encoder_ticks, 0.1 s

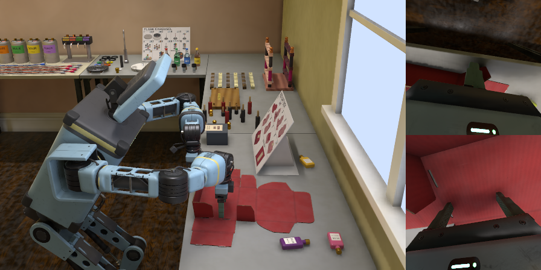R joints 124 13 -100 83 92 -81 69, 542 -25 15, 0 0 -100, -1 100 0, 99. L joints 119 48 -92 130 -95 88 -98, 397 181 37, 0 0 -100, -1 100 0, 0. Torso joints 319. Base. Camera 674 -1494 1010, -13 90 -42, 99 13 -2
3455,2196,914,2992,3092,1130,2835,99,3407,2596,1006,3522,972,3054,935,0,319,0,0,2048

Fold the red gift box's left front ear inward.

3444,2191,906,2984,3086,1137,2833,100,3398,2602,1009,3441,967,3047,849,0,318,0,0,2048
